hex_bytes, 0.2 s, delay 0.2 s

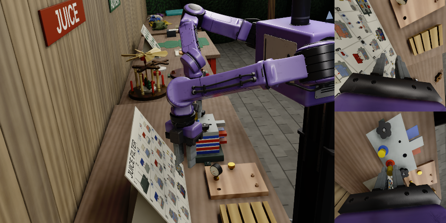R 65 524 1159, 0 100 0, 97 0 -25, 17. L 10 516 821, 0 100 0, 81 0 -59, 30. Base. Camera 1548, -3 40 92, 100 8 0

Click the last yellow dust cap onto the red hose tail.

80080185E800800800FFF800800800800800800AF5800800800
